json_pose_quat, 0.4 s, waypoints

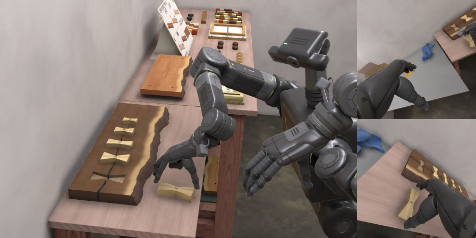R 480 100 48, 0 0 -100, 94 -33 0, 96, tips 15 -13 123, 24 106 124, 7 106 125, -10 40 66, -21 39 60. L 308 447 290, 0 0 -100, -100 0 0, 96, tips 15 12 123, 21 -106 124, 4 -106 125, -13 -107 122, -28 -104 102. Base. Camera 548 1131 779, -6 -89 -46, -100 5 3
{"right": {"position": [0.480, 0.100, 0.048], "rotation": [0.000, -0.815, -0.580, 0.000], "gripper": 0.096, "thumb": [0.015, -0.013, 0.123], "index": [0.024, 0.106, 0.124], "middle": [0.007, 0.106, 0.125], "ring": [-0.010, 0.040, 0.066], "little": [-0.021, 0.039, 0.060]}, "left": {"position": [0.308, 0.447, 0.290], "rotation": [0.001, 0.707, -0.707, 0.000], "gripper": 0.096, "thumb": [0.015, 0.012, 0.123], "index": [0.021, -0.106, 0.124], "middle": [0.004, -0.106, 0.125], "ring": [-0.013, -0.107, 0.122], "little": [-0.028, -0.104, 0.102]}, "base": [0.000, 0.000, 0.000]}

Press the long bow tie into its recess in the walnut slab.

{"right": {"position": [0.480, 0.100, 0.035], "thumb": [0.015, -0.013, 0.122], "middle": [0.006, 0.106, 0.125], "ring": [-0.010, 0.040, 0.065], "little": [-0.022, 0.040, 0.059]}, "left": {"rotation": [0.001, 0.707, -0.708, 0.000]}}
